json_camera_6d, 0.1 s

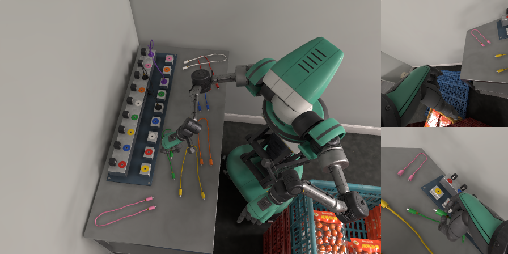R -91 121 1441, 1 52 86, -99 12 -6, 1, tips 19 35 106, 18 58 108, 6 45 62, -10 43 56, -22 42 51. L 224 307 1090, 2 52 86, 86 -45 25, 72, tips 15 12 123, 16 -105 124, 6 -43 74, -10 -40 66, -22 -39 60. Base. Camera 1412, -2 -52 -86
{"right": {"position": [-0.091, 0.121, 1.441], "rotation": [0.129, 0.849, -0.512, -0.992, 0.116, -0.057], "gripper": 0.001, "thumb": [0.019, 0.035, 0.106], "index": [0.018, 0.058, 0.108], "middle": [0.006, 0.045, 0.062], "ring": [-0.010, 0.043, 0.056], "little": [-0.022, 0.042, 0.051]}, "left": {"position": [0.224, 0.307, 1.090], "rotation": [-0.510, -0.731, 0.453, 0.860, -0.447, 0.247], "gripper": 0.072, "thumb": [0.015, 0.012, 0.123], "index": [0.016, -0.105, 0.124], "middle": [0.006, -0.043, 0.074], "ring": [-0.010, -0.040, 0.066], "little": [-0.022, -0.039, 0.060]}, "base": [0.000, 0.000, 0.000]}

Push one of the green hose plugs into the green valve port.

{"right": {"position": [-0.092, 0.074, 1.467], "rotation": [0.160, 0.909, -0.384, -0.987, 0.144, -0.070], "gripper": 0.000, "thumb": [0.022, 0.061, 0.088], "index": [0.025, 0.032, 0.087], "middle": [0.007, 0.045, 0.062], "ring": [-0.010, 0.044, 0.056], "little": [-0.021, 0.041, 0.051]}, "left": {"position": [0.224, 0.307, 1.090], "rotation": [-0.510, -0.730, 0.454, 0.860, -0.446, 0.248], "gripper": 0.072, "thumb": [0.015, 0.012, 0.123], "index": [0.016, -0.106, 0.124], "middle": [0.006, -0.043, 0.074], "ring": [-0.010, -0.040, 0.067], "little": [-0.021, -0.039, 0.060]}, "base": [0.000, 0.000, 0.000]}
